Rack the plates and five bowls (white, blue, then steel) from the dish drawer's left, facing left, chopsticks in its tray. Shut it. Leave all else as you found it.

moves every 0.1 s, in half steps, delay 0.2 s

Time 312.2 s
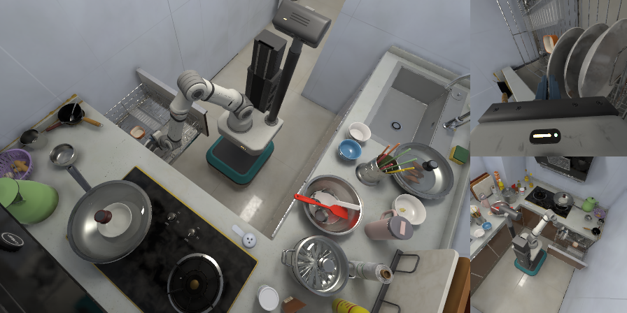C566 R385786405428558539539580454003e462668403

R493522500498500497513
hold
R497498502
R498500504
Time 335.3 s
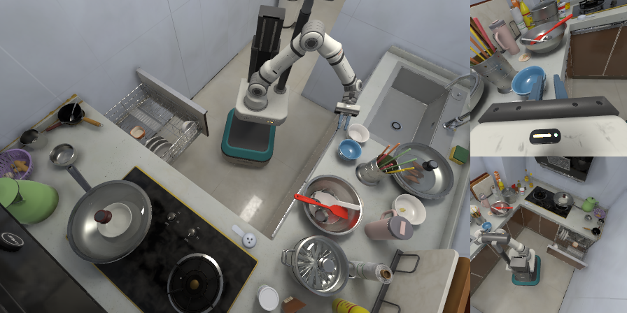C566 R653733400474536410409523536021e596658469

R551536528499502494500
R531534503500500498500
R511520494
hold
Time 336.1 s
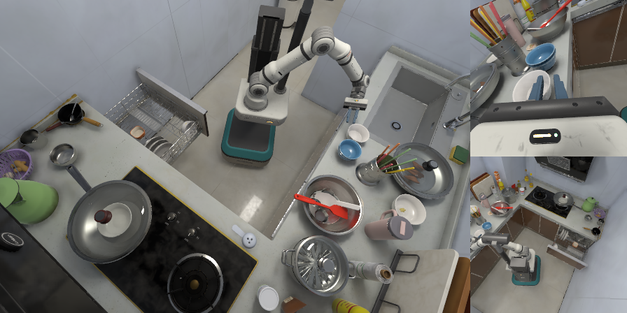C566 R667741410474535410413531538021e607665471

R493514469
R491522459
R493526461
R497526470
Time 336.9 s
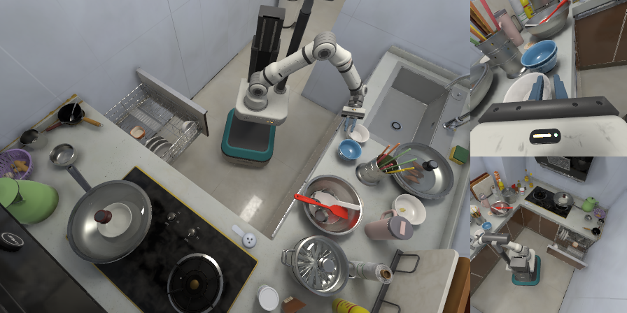C566 R666749400474535410413531538021e610668466

R500498502500500500480
hold
hold
hold
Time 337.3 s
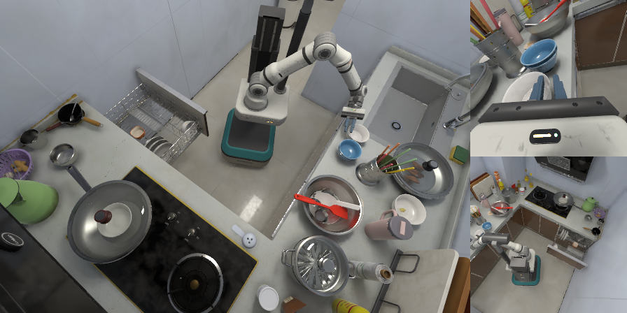C566 R665749400474535410413531538009e610668466

hold
hold
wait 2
R503482504
R503460508
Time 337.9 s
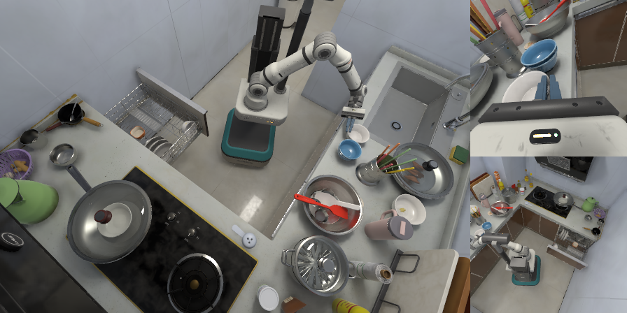C566 R666748400474535410413531538005e610668466

R489430508500500498500
R472412503
R454402490
R440408472498500502500
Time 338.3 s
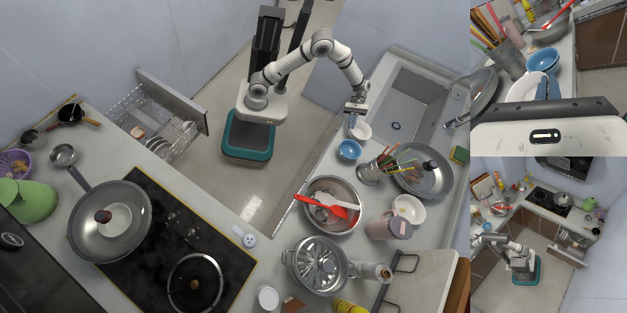C566 R663735401474536410413531538005e602662468

R426428446499498506500
R414452423499496508500
R404472413500496510500
R398484414500496512500
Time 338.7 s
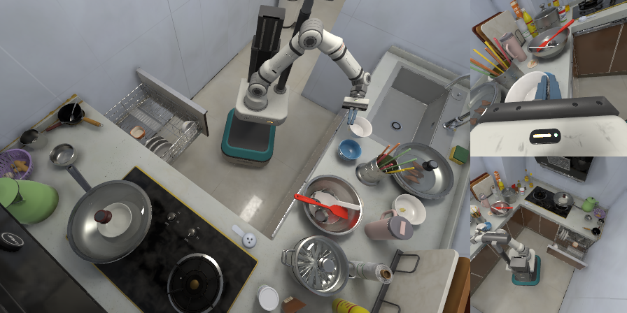C566 R648720390474535410411527536005e586653466

R393492419500494514500
R388494424502494514500
R381498431502494514500
R378502438505494515500
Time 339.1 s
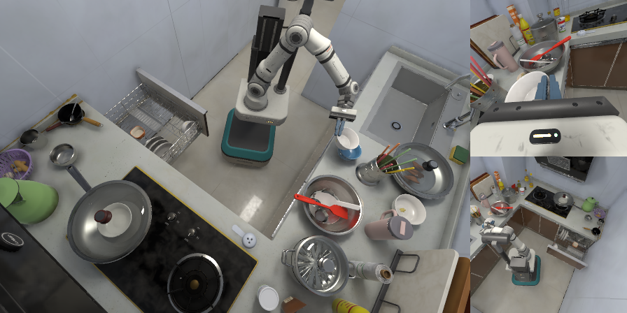C566 R625718372474533409407517533005e571648464

R375506444505492517500
R372510453507492519500
R370514461510492521500
R369518470512492520500
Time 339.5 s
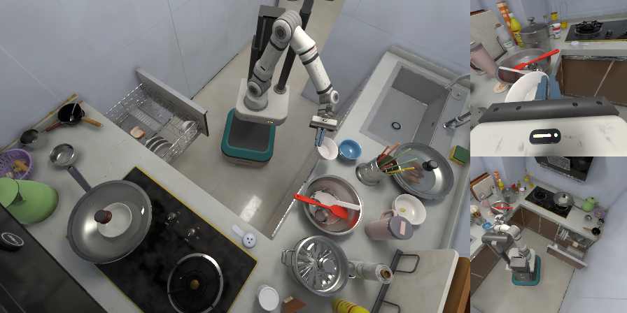C566 R598719360475534409404504528005e557645466

R366522478512492522500
R366526486514492522500
R367530494518490523500
R367532503520490523500
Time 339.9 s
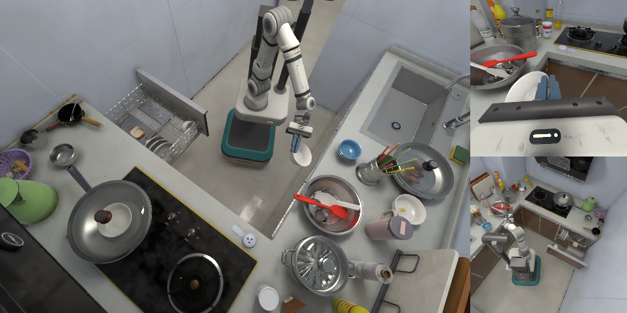C566 R565724355475540412403483520005e549644472

R366536509524490522500
R367538515526490522500
R368540521528490522500
R368540525528490522500
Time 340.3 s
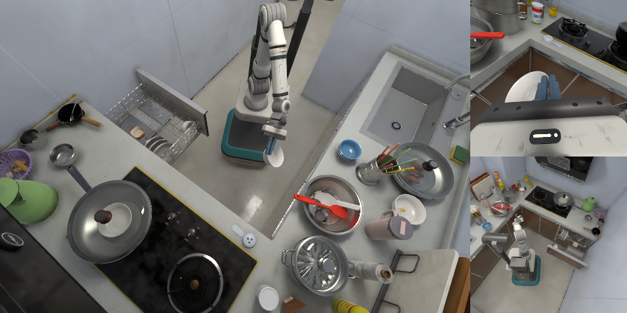C566 R540731357475550417406467509005e546644478

R369540529530492519500
R368540535531492517500
R369538539533492515500
R367536543533492513500
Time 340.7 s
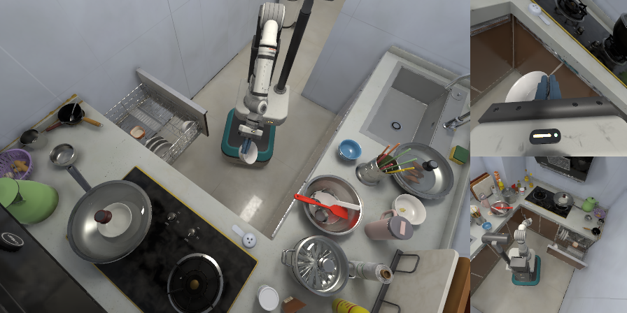C566 R512740363473563427412454493005e545644476

R368534547532494511500
R369534553530494509500
R372532558530494507500
R373530564529496505500
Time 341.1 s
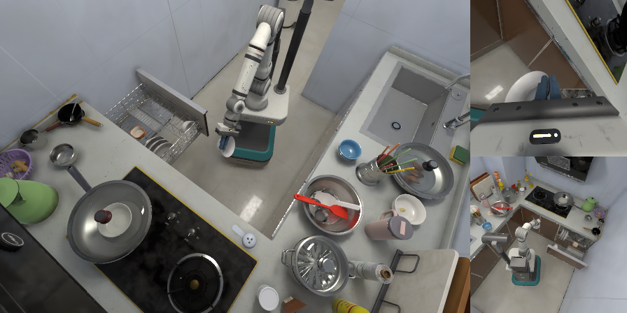C566 R481747375471578444417451475004e541644470

R376528570529498503500
R379526574529498501500
R382522579526498500500
R387522584526498500500
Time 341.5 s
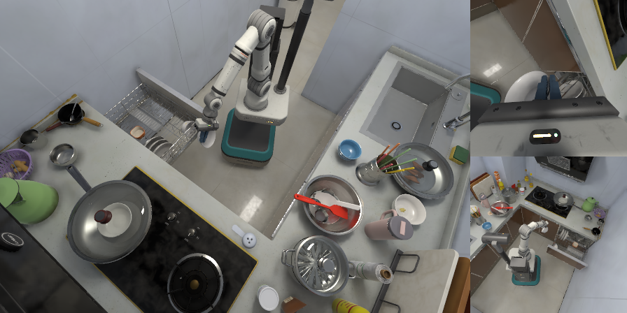C566 R459752388472586458418456464004e530646464

R391522588524498500500
R394522591524500498500
R399522596524500496500
R405526597524500496500
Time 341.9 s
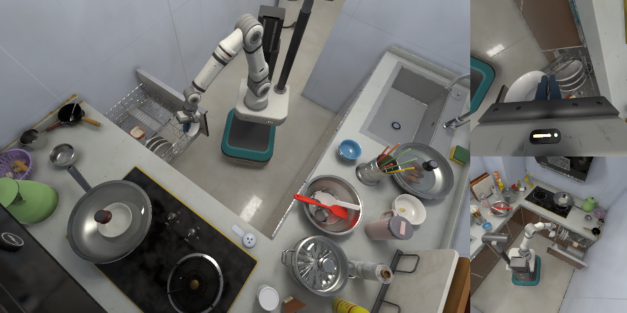C566 R435757407474593474418464455004e517649461

R415536596520500497500
R424546592518502497500
R437562584515502495500
R449574572511502496500
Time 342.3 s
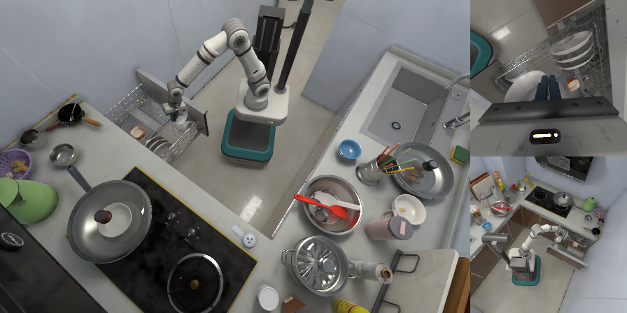C566 R417765428477597487417474451004e503654462

R465584555508500499500
R478584540
R490570524
R494548511
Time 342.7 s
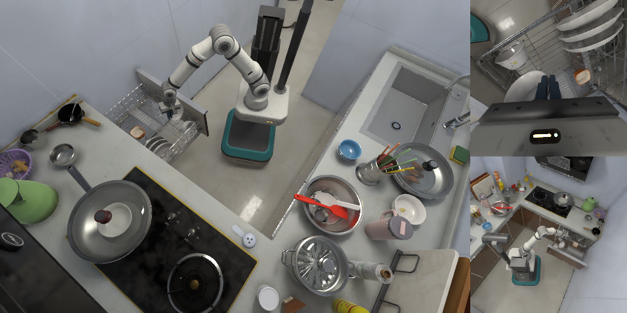C566 R409782441479597493417478449004e489662463

R499522504
hold
hold
R500498500
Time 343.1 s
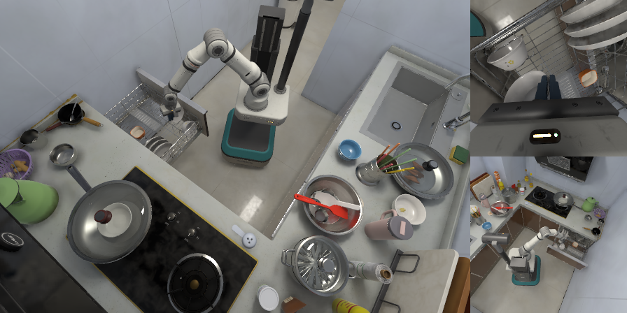C566 R409788443479597493417478449004e486665463

R500502500502502500500
R502516500504502499500
R506534501504502499500
R508550501504502499500
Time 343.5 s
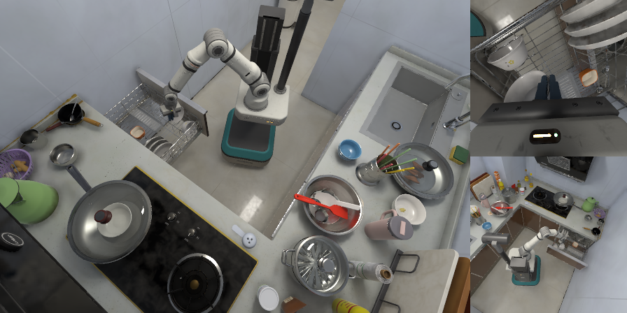C566 R409790443479598494416479450004e485666462

R510558500506502499500
R512560500
R512556498502502500500
R510548496
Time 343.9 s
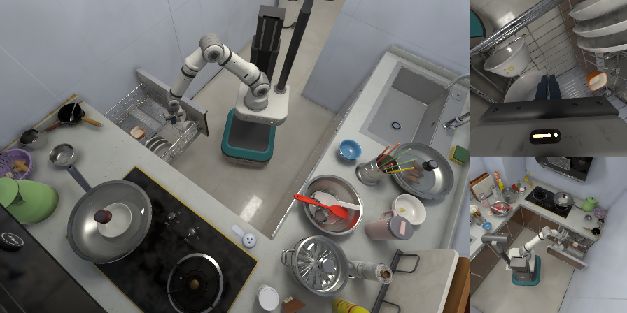C566 R411802443480598497415481450004e479671459

R509542494
R511534494
R511530494
R507526495
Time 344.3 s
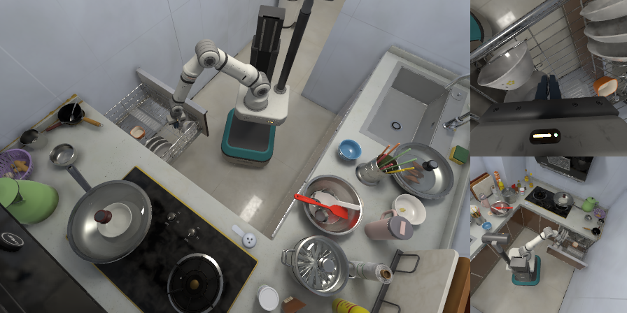C566 R413812442480598497415481451004e475676457

R506524497
R502514498
R500506500500500500510
R498500500500500500509
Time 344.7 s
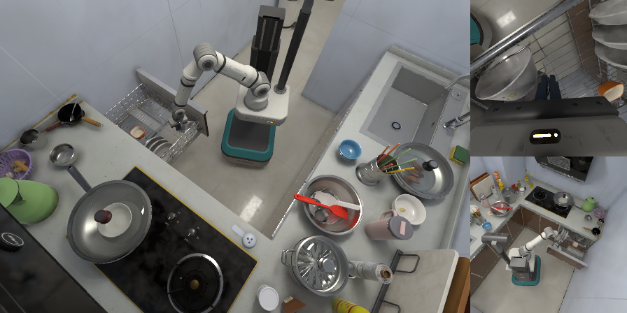C566 R415816441480598498415481451004e473679456

hold
R498500500
hold
R500500500
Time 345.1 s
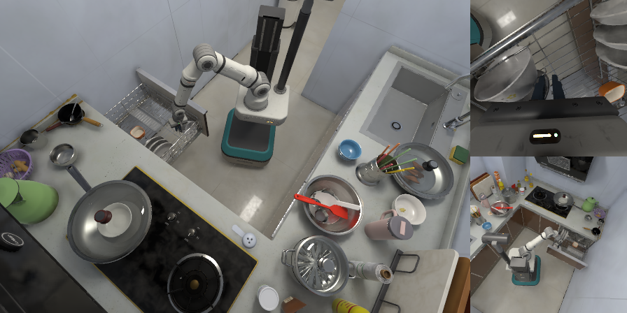C566 R414817441480598498415481451013e473679456

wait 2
R506482499
R511462496
R513434496
R513412494
R507390483
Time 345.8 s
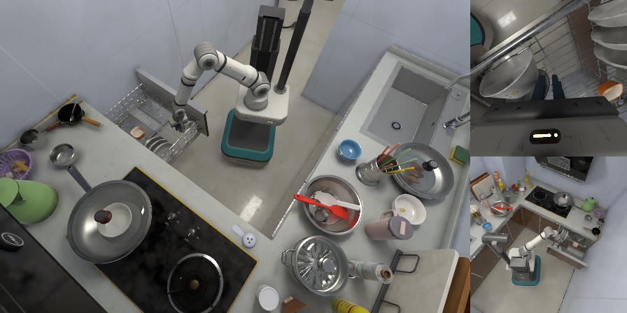C566 R416811440480598498415481451013e478673456

R500378465498500500500
R505376448496500501500
R519384436494500499500
R543410418490500500500
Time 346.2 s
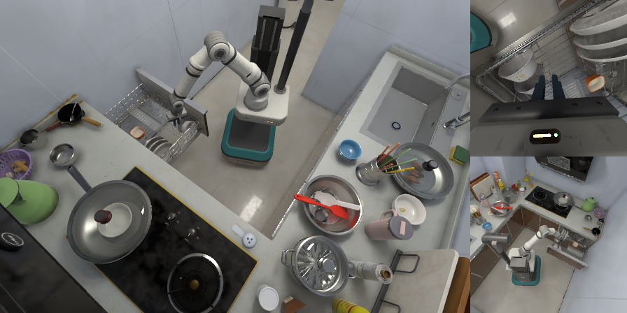C566 R417784433479598496415480451013e493661458

R567438403484502501500
R586464398480502501500
R597480400478502502500
R603490403478504500500
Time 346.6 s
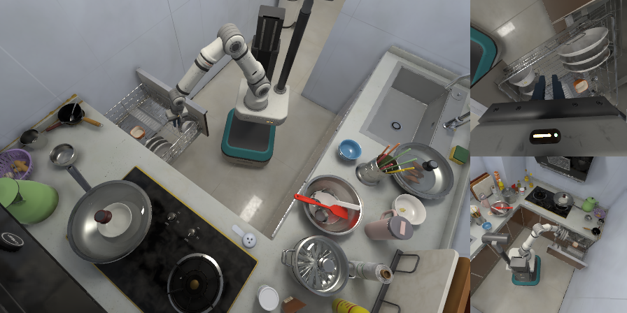C566 R430769414478597487415474454013e508654457

R608492408475506498500
R611492414475506498500
R616490417475506498500
R618488421473508498500
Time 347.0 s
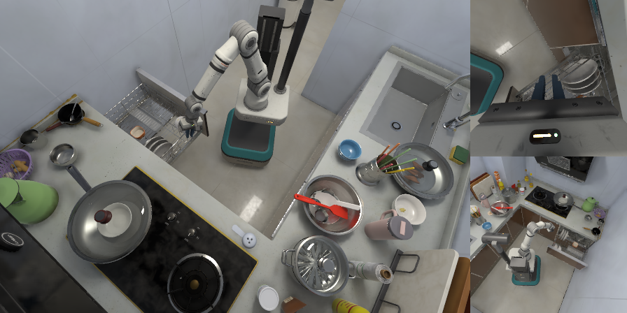C566 R450766396477594473413468461013e520649456

R621486426473510496503
R622484432473510496500
R623482436471510495500
R622478441470512493500
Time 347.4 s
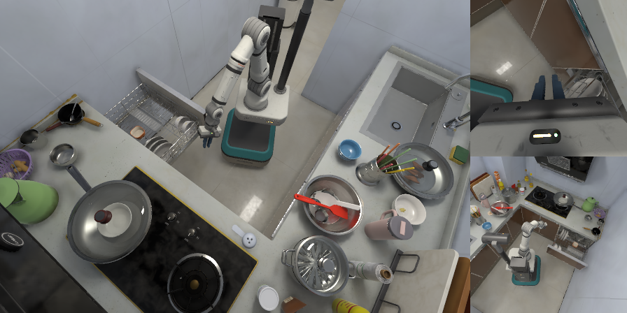C566 R479763378476586456411462475016e532647458

R621474447470514493500
R623470450470516493500
R628464452470518491500
R630460455467518487500
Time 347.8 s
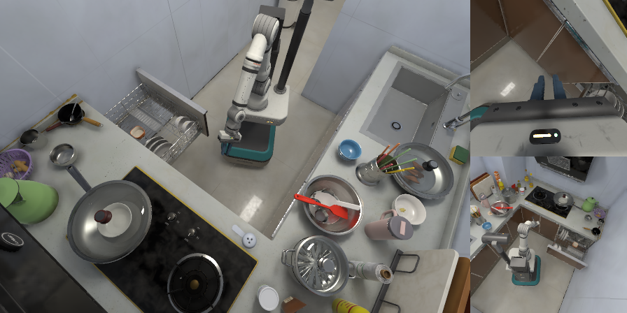C566 R505758366474576440407463493016e540645461

R629458460467518485500
R630456464467518485500
R630456468467520483500
R630456476468520481500
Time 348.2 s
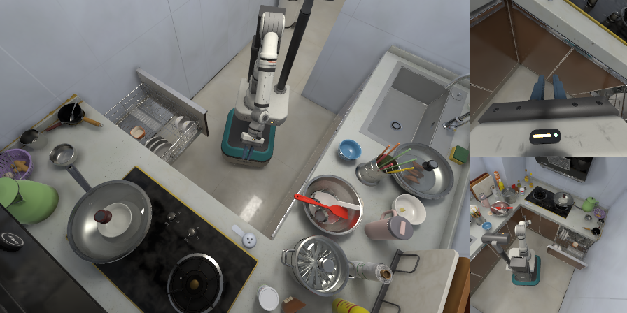C566 R533749357471563428405472514016e546645464

R631456482472518480500
R632458490474518480500
R632462498476516480500
R631466508481514481500
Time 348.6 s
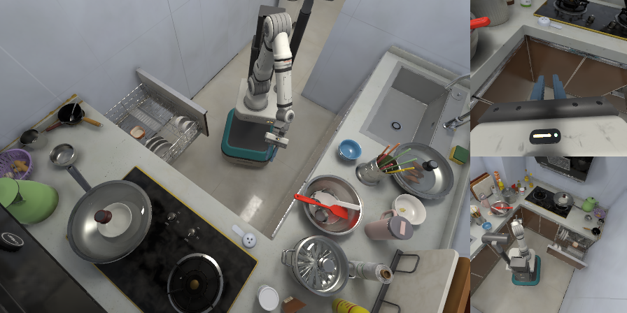C566 R561740353468550420406491532016e553645462

R633470518482514481503
R632474526484514480500
R630478535486514480500
R627480543488512480500
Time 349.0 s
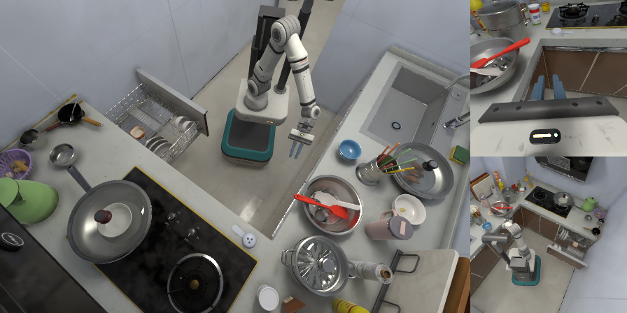C566 R586734356466544417409507541016e563647459

R626484551491510481500
R622488560495510483500
R619492567495510483500
R614494574497510482500
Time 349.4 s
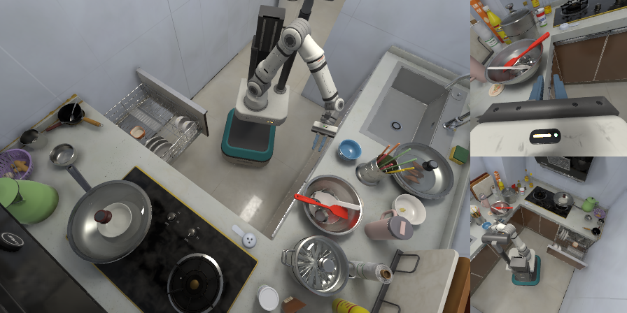C566 R614730366464542417416524548019e575650459

R610498576497508484500
R599512568500506488500
R586528552500506490500
R561536524
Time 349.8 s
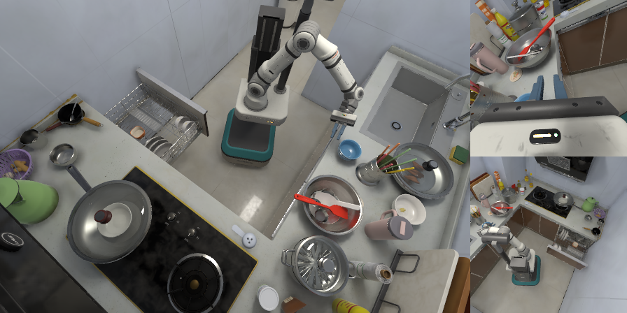C566 R641730384464545418423535554019e588654461

R537534502
R515522493
hold
R500500498
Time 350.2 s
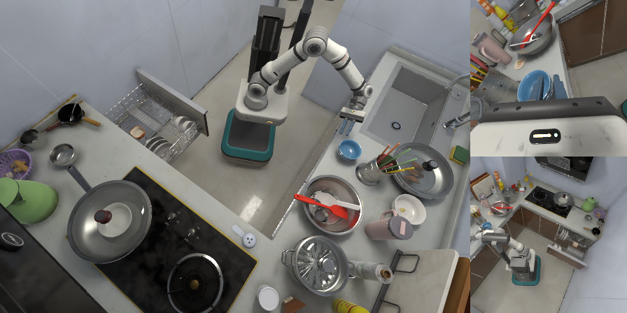C566 R650736387463546419425537555019e597660460

hold
hold
R494506489
R488516476
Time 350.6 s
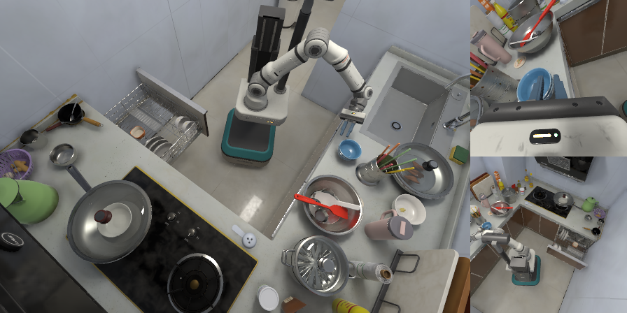C566 R650737386464546419425537555019e597660460

R486524468
R488528467
R494528475
R499524484
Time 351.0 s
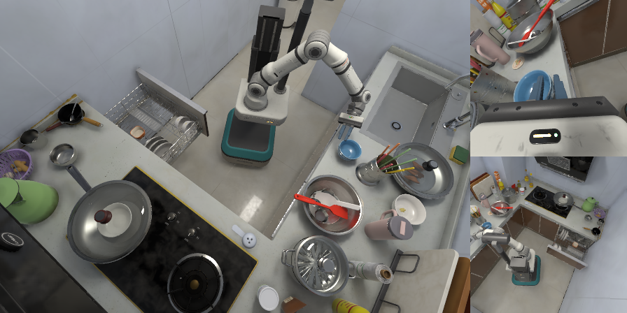C566 R648741380464546419425537555019e598661457

R501514492
hold
hold
R500500500500500498481
